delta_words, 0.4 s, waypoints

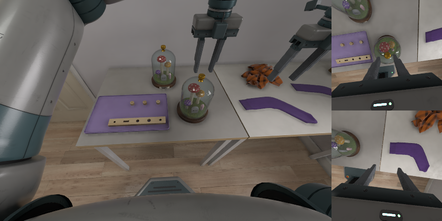R 452 277 377, -1 100 0, 100 1 6, 80. L 147 260 409, 0 100 0, 100 0 5, 48. Base. Head -3 52. Camera 535, 0 79 61, 100 0 0

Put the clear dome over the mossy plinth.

R right 0 L left 54 up 51 near 47 tipaway 0 open 32 B500500500
